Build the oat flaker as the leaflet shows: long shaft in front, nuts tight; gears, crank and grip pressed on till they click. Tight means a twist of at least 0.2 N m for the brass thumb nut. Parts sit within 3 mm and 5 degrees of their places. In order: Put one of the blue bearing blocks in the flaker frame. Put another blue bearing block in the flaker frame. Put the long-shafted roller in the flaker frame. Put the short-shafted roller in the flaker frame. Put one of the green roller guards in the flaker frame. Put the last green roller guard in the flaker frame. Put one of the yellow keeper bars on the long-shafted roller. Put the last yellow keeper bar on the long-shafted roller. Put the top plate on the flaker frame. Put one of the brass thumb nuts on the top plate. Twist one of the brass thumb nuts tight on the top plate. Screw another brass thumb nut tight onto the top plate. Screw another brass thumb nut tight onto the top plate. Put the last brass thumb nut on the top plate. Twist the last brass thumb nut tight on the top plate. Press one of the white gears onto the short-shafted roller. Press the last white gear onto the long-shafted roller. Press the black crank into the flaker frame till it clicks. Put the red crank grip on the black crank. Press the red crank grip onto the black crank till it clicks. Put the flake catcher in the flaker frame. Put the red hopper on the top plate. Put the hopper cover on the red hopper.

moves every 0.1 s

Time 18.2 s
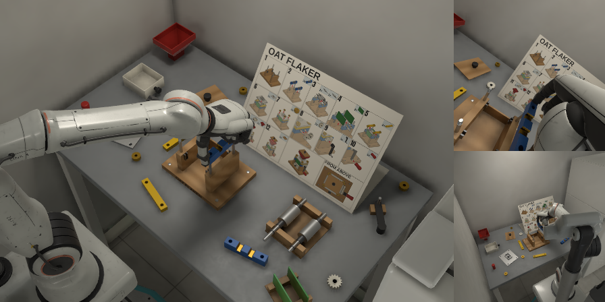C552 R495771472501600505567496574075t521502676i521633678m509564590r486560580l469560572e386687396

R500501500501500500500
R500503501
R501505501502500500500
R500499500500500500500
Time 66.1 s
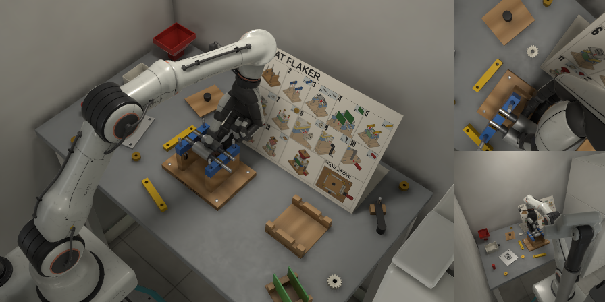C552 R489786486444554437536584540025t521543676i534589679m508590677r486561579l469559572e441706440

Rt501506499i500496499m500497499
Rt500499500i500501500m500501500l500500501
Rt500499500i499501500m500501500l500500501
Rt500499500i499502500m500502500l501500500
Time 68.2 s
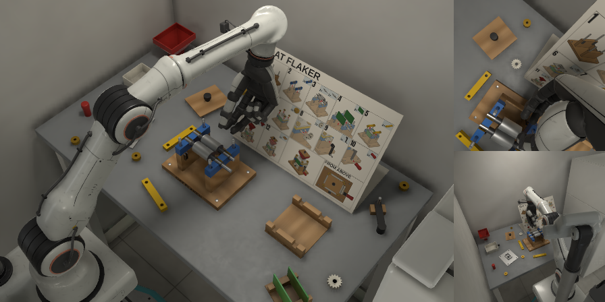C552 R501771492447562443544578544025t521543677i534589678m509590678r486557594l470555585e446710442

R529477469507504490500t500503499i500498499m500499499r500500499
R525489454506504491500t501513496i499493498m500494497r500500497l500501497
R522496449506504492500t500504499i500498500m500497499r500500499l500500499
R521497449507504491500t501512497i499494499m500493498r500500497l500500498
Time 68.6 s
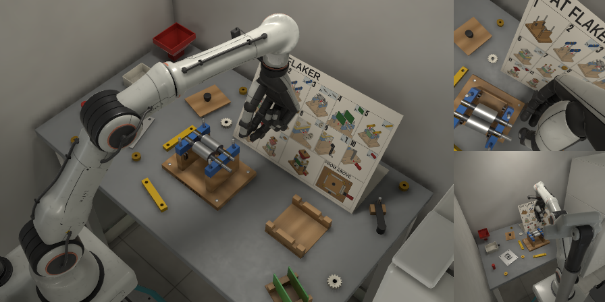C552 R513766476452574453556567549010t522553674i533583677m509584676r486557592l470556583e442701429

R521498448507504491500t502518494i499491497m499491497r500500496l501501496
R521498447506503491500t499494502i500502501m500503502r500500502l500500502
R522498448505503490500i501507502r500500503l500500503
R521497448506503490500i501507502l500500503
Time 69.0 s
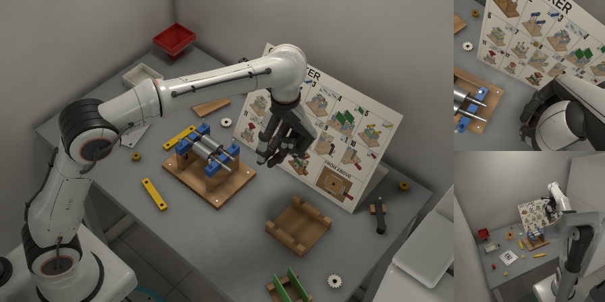C552 R522766457459583462565556551004t522556674i533582677m509582676r486557592l470556583e434694417

R521497448506503491500l501500501
R521498448506503491500
R521498449506504491500
R521498448506504491500
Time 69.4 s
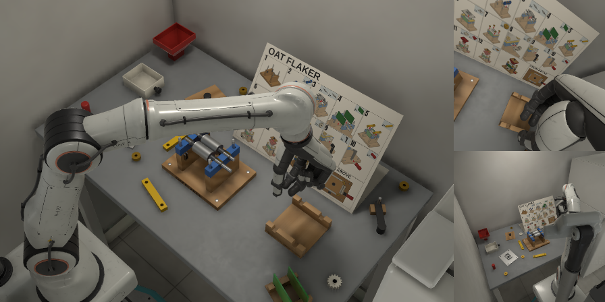C552 R534766432469592474575540552018t521547677i534586678m509586678r486557594l470556585e430691408

R520498450505503491500
R520498450505503491500
R520499448505503491500
R517502450506504491500
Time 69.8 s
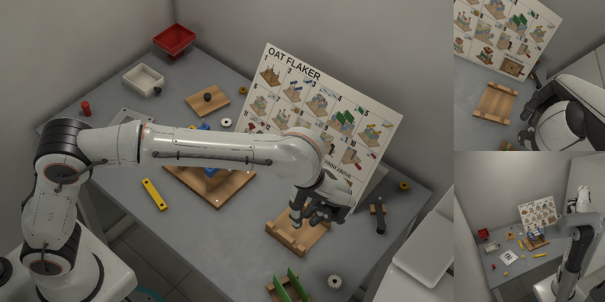C552 R544765411480597484582525551018t521547677i534586678m509586678r486557594l470556585e429690401

R509513452507504490500
R498525457507504489500
R485535470506504490500
R477539482505504491500
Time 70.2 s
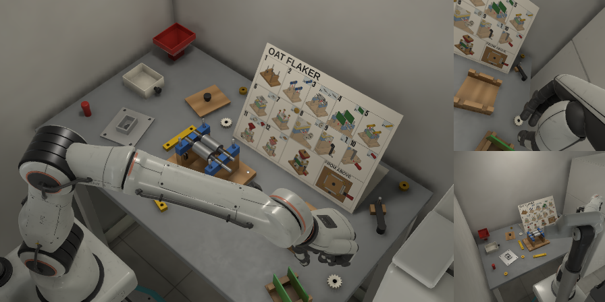C552 R546773394492600495587510549018t521547677i534586678m509586678r486557594l470556585e423689397

R479537491504503493500
R487527496
R494515499500500499500
hold
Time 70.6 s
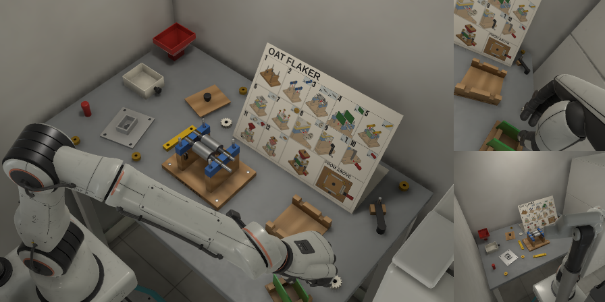C552 R540788391500600500589500546018t521547677i534586678m509586678r486557594l470556585e419688397

hold
hold
hold
hold
R499500502
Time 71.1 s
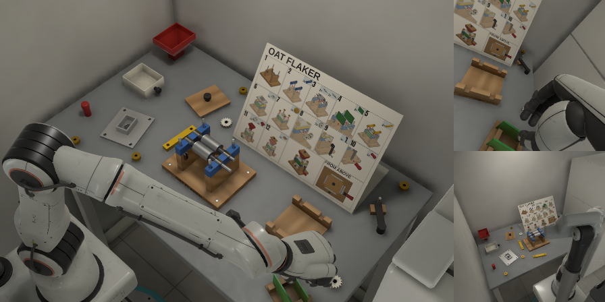C552 R540787391500600500589500546018t521547677i534586678m509586678r486557594l470556585e419688397

hold
R499499501
hold
hold
R500504500
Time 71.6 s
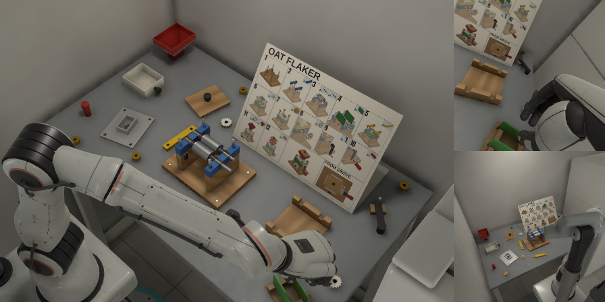C552 R540788391500600500589500546018t521547677i534586678m509586678r486557594l470556585e418688397

R501511500
R500516501
R500516501501500500500
R500515500
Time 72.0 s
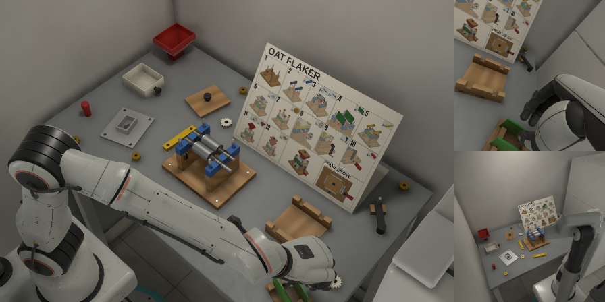C552 R540794391500600501589500546018t521547677i534586678m509586678r486557594l470556585e421688396

R499513500
R499508500
R499503500
hold
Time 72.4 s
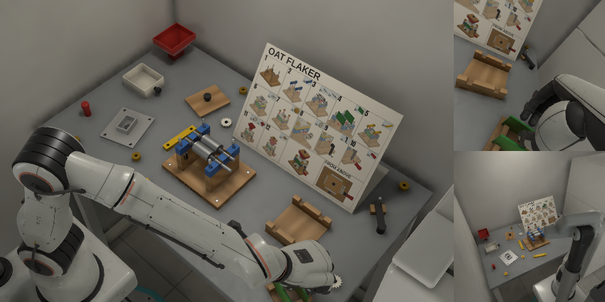C552 R540798391500600501589500546018t521547677i534586678m509586678r486557594l470556585e423689395

Rt500501500m500499500
Rt500506500i500496500m500495500
hold
Rt500505500i500495500m500494500
Rt500504500i500495500m500494500
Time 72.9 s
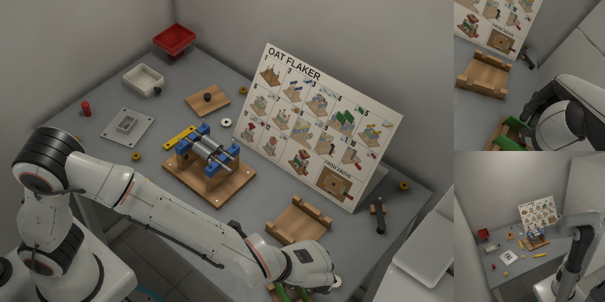C552 R540798391500600501589500546007t521553677i534582678m509581678r486557594l470556585e423689395

Rt500504500i500495500m500494500
Rt500504500i500495500m500495500
Rt500499500i500495500m500499499
Rt500505498i499498499m500497498
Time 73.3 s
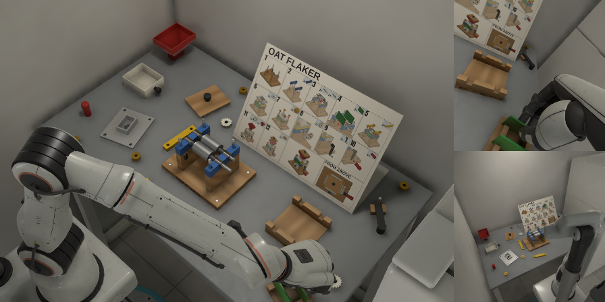C552 R540797391500600501589500546001t521554677i534577679m509576679r486557594l470556585e423689396

Rt501513496i499497498m499494497r500501497l500500497
Rt502520493i498495497m499491496r500500496l500500496
Rt502520493i498492497m499490496r500500496l501500496
Rr500500496l501501496
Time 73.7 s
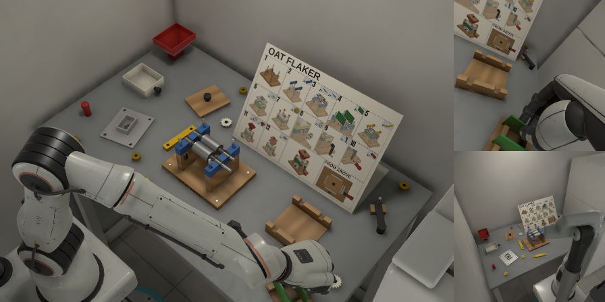C552 R540798391500600501589500546000t521556676i533577678m509576678r486557590l470556581e423689395

Rt502518494m499490495r500500496
Rr500501496l501501497
Rr499501496l500501497
hold
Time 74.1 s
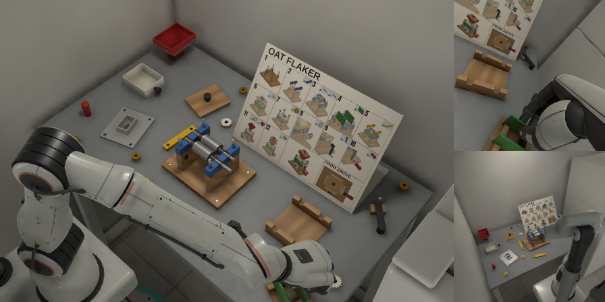C552 R540798391500600501589500546000t521556676i533577678m508576678r486558585l470557577e423689396

Rr499501496l500501497
R499493500
R499483500r500501497l500501497
R495472505
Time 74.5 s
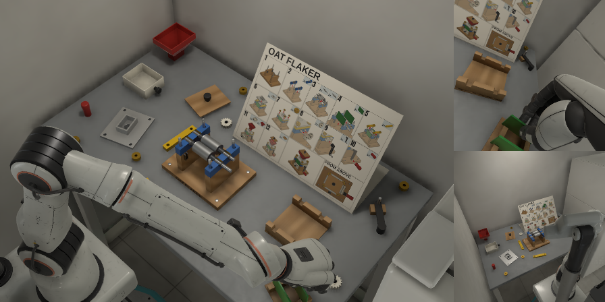C552 R540796391500600501589500546000t521556676i533577678m508576678r486558581l469558574e421688396

R488466511500498500500r500502498
R481464519501496501500
R475462524501496502500
R472462526501495502500
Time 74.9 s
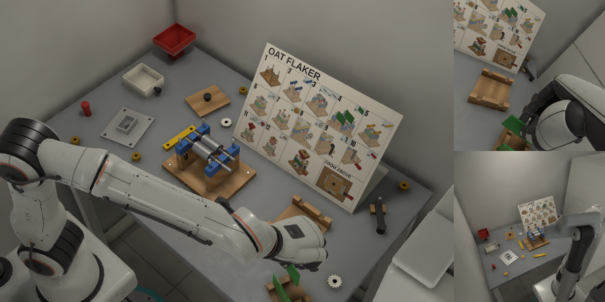C552 R533779398499600501587500549000t521556676i533577678m508576678r486560579l469559572e410686399

R471462527502495502500
R472465529502495502500
R472466531502495502500
R472469535502494502500
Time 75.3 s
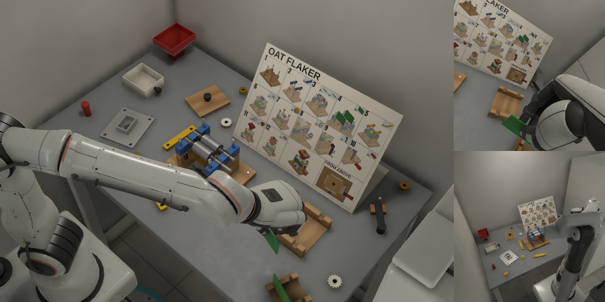C552 R522766408498600503584500555000t521556676i533577678m508576678r486560579l469559572e396685403

R473475538502494502500
R473482542502494502500
R474488544502495502500
R475493547503495502500
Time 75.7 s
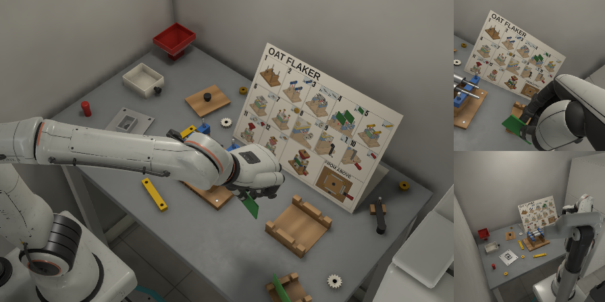C552 R509755428496600505579500562000t521556676i533577678m508576678r486560579l469559572e385686403

R477497548503494502500
R479501549502494502500
R481503550502495502500
R483505551503495502500
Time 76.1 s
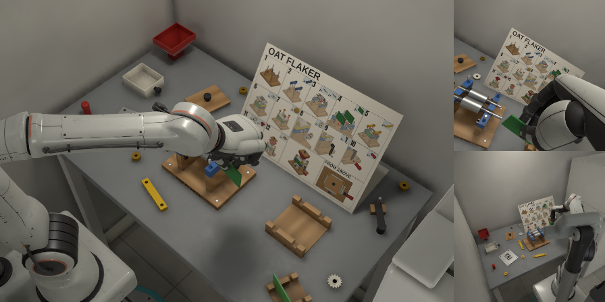C552 R499755449494600506574501568000t521556676i533577678m508576678r486560579l469559572e381687399

R486508551503495501500
R490511552503495501500
R494512551503495501500
R496513551503495501500
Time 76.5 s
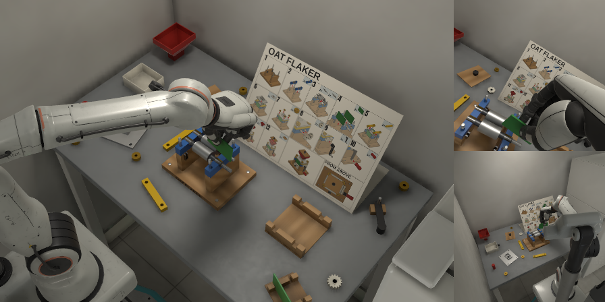C552 R494759471491599507568501573000t521556676i533577678m508576678r486560579l469559572e386686397

R496514550503495501500
R497516540503496500500
R498517528
R499513514t501518494m500491496r499501500
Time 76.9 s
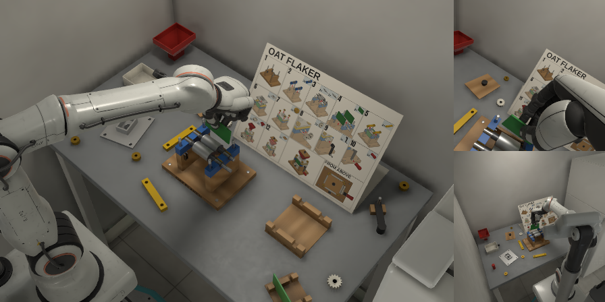C552 R492766488490599508564500577000t521556676i533577678m508576678r486560579l469559572e395685400

R500506504502500500500
hold
hold
hold
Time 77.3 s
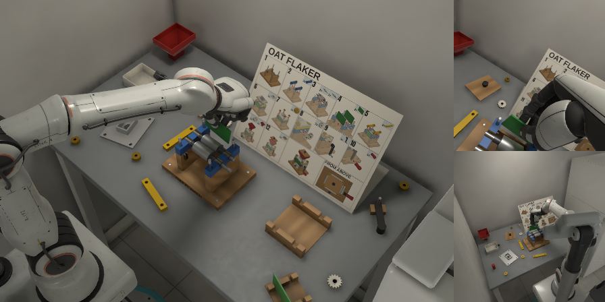C552 R492768489489599510564499577000t521556677i533577678m509576678r485561580l469559572e396685400

hold
hold
R501500499
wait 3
R499500499
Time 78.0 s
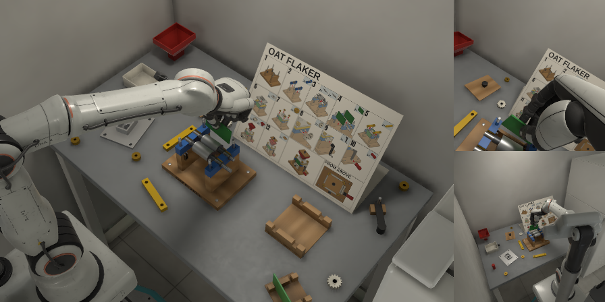C552 R493768489489599510564499577000t521556677i533577678m509576678r485561580l469559572e396685400

R498502498501499499500
R498504498
R499505498
R501504499
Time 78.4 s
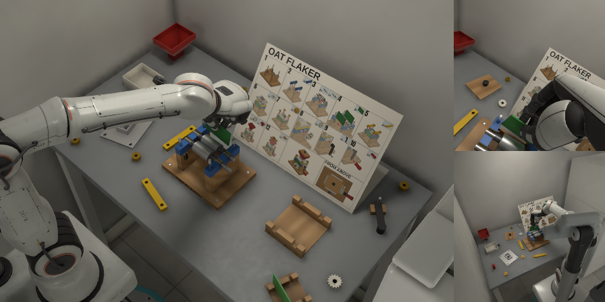C552 R492770489490599511563498577000t521556677i533577678m509576678r485561580l469559572e395685400

R501504499499500499500
R500504499497500497500
R498503501496500496500
R496502502496500495500
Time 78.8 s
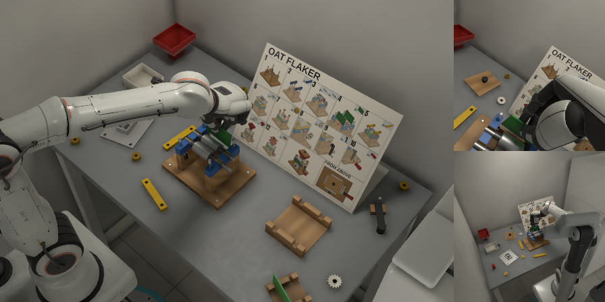C552 R492771489495600507563498578000t521556677i533577678m509576678r485561580l469559572e395685400

R496502503495500494500
R496503503496500495500
R497504502498500497500
R499505501
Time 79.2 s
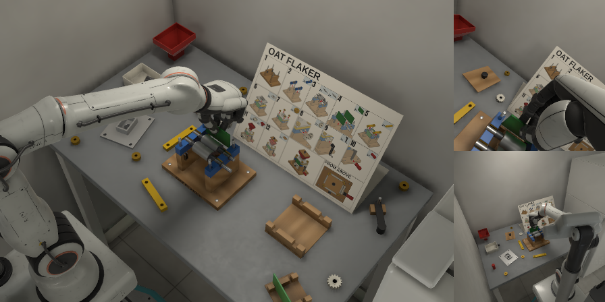C552 R491773490501600502563498578000t521556677i533577678m509576678r485561580l469559572e394686398

R499505500
R500505500
R500505500
R500505500
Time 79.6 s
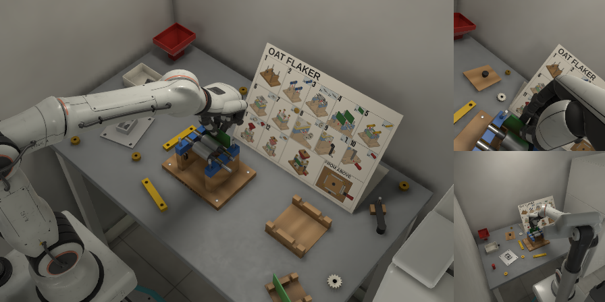C552 R491775490501600502563498578000t521556677i533577678m509576678r485561580l469559572e394685399

R500503499
hold
hold
hold
R500500500499500500500
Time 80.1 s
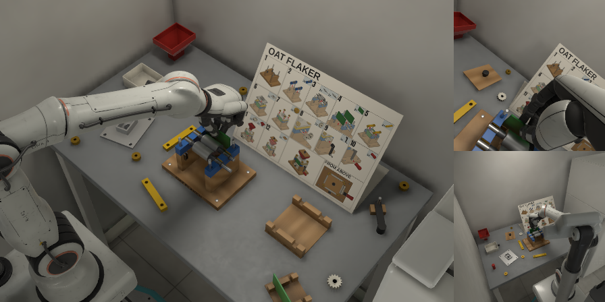C552 R491776490501600502563498578000t521556677i533577678m509576678r485561580l469559572e394685399

R500502501
R500503501
R500502500
R500501500
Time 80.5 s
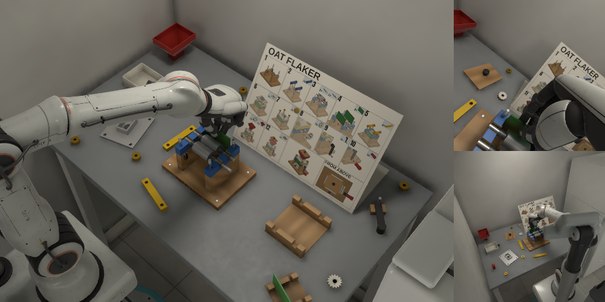C552 R491777490501600501563499578000t521556677i533577678m509576678r485561580l469559572e395685399

R500501499
R499501498
R498500498
R498500498
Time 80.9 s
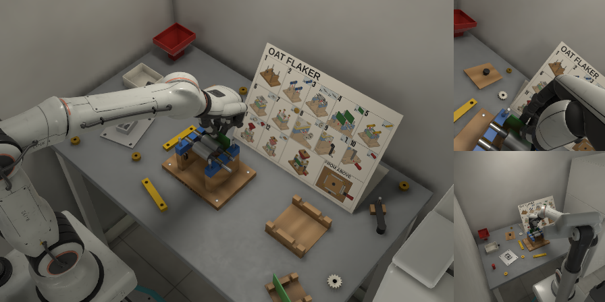C552 R491778490501600501563499578000t521556677i533577678m509576678r485561580l469559572e395685399

hold
R499501499
R500501500
R501502500
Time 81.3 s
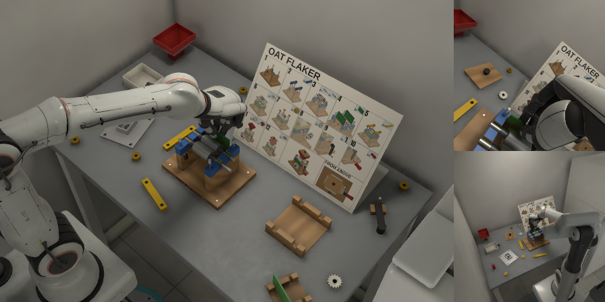C552 R491778490501600501563499578000t521557676i533577678m509576678r485561580l469559572e395685399

R501503500
R500504499
R499503499
hold
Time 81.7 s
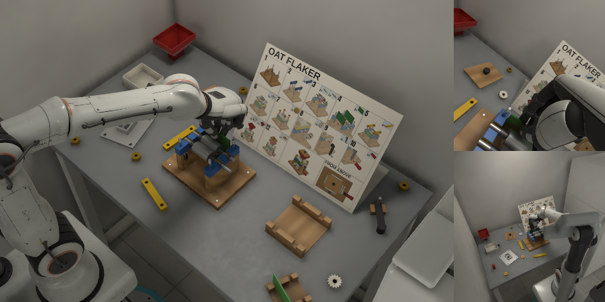C552 R491779490501600501563499578000t521557676i533577678m509576679r485561580l469559572e395685400

hold
Rt500509497i499495498m499494497
Rt500501500i500499500m500499500
Rt500499500i500501500m500501500
Rt500498500i500501500m500501500
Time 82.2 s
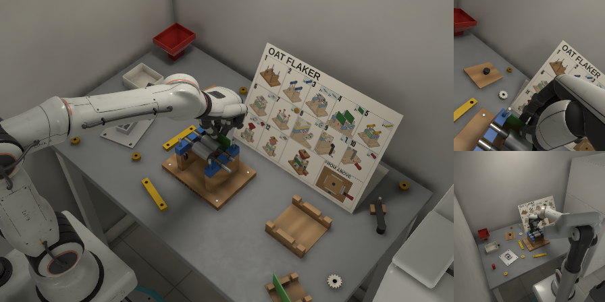C552 R491779490501600501563499578000t521557677i534579679m509578679r485561580l469559572e395685400

Rt500497500i500502499m500501499
Rt500496500i500502499m500502499
Rt500494500i499504499m500504499
Rt500493501i499503500
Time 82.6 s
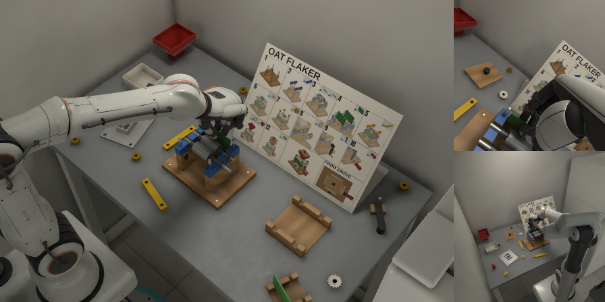C552 R491779490501600501563499578004t521556675i533582677m509581678r485561580l469559572e395685400

Rt500492501i500501500m500502500
Rt500491502i500498501m500500501r501500500l499500500
Rt500491502
Rt500491502i500499500m500499500
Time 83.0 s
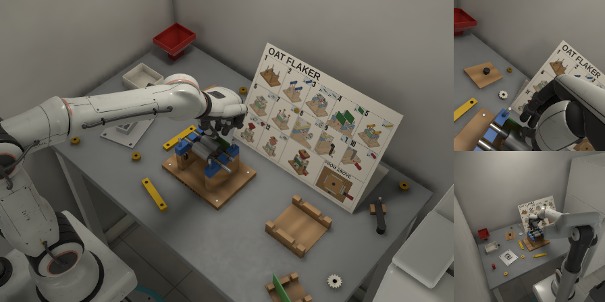C552 R491779490501600501563499578007t521555675i533583678m509583679r486561580l468559572e395685400

Rt500490503
Rt500490503r499500500l501500500
Rt500489503
R499496497t500484503i500504500m500505500r500497504l502498505
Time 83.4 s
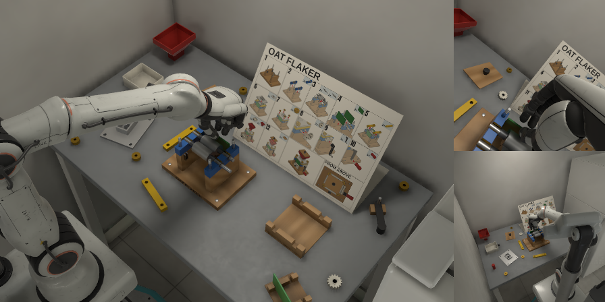C552 R491779490501600501563499578007t521554675i533582678m509582679r486560580l468559572e395685400

R499485495500501500500t500483503r500497509l501498504
R502476487500502500500t500483502r500500506l501498508
R509471474500503500500t500497500m500501499r500499504
R514472462500504500500t500507499r500500503
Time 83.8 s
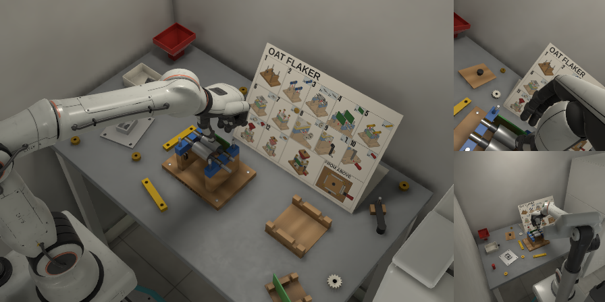C552 R494769482501600502566498575027t521538678i533586678m509587678r486558588l469556581e391686397

R517479454499505500500t500509499i501500500l501500502
R518488450499506500500r500500503l501500502
R519494449499506501500r500500503l501500502
R519498448499506501500r500500503l500500502
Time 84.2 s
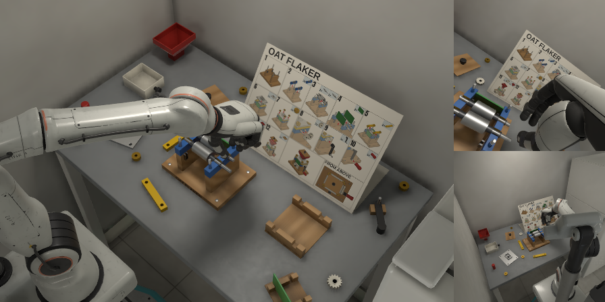C552 R501764464501600502571498570019t521546677i534586678m509587678r486558591l470556583e385686397

R520500448499505500500r500500503l500499502
R519500447499505500500r500499502
R519500448498506500500t500501500
R519500447498506500500
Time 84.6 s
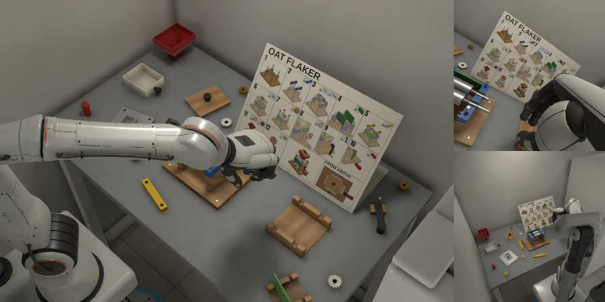C552 R509764442500600502577498564019t521546677i534586678m509587678r486557594l469555585e385686400

R520500447498506500500
R519500448499505500500
R519500448499505500500
R519500447498506500500
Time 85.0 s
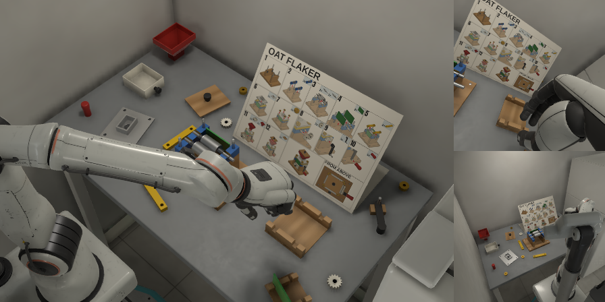C552 R519764417500600502582499557018t522547677i534586678m509587678r486557594l469555585e391686403

R519503448498506501500
R518509449499506500500
R517520453499506500500
R515530460499506500500
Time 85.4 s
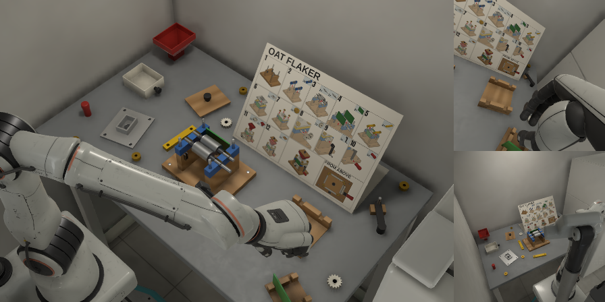C552 R526770396499600502587500550018t522547677i534586678m509587678r486557594l469555585e401685402

R513539467499506500500
R509541474499505500500
R505534484498503499500
R503524492498502499500
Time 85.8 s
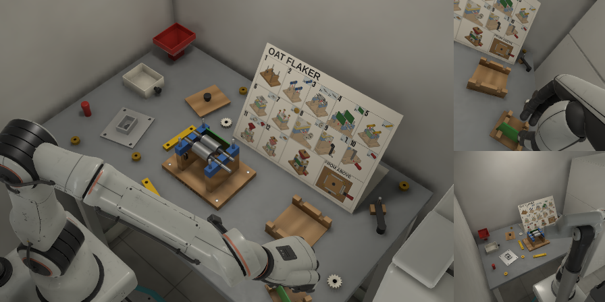C552 R530786386499600501589500545018t522547677i534586678m509587678r486557594l469555585e411686398

R501511497
hold
hold
hold
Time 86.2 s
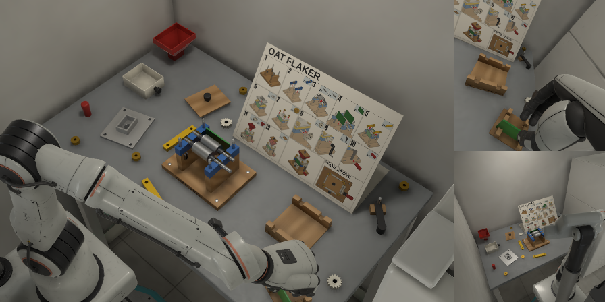C552 R530788385500600500590500544018t522547677i534586678m509587678r486557594l469555585e412686398

hold
hold
R499500501
R499500502
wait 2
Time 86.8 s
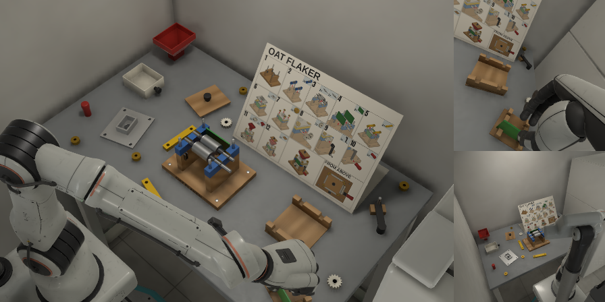C552 R530788386500600500590500544018t522547677i534586678m509587678r486557594l469555585e411686398

R499499500
R499500500
R500506501
R501513501501500500500
R501516501
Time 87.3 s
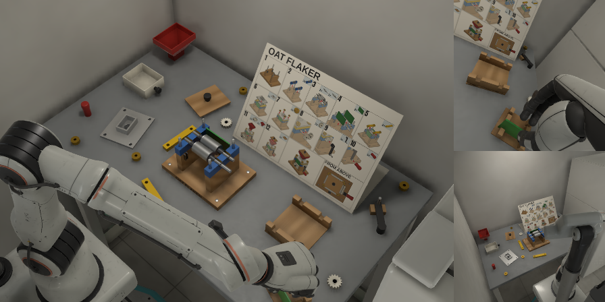C552 R531792386499600501590500544018t522547677i534586678m509587678r486557594l469555585e413687397

R501516501
R500514501
R499512500
R499506500
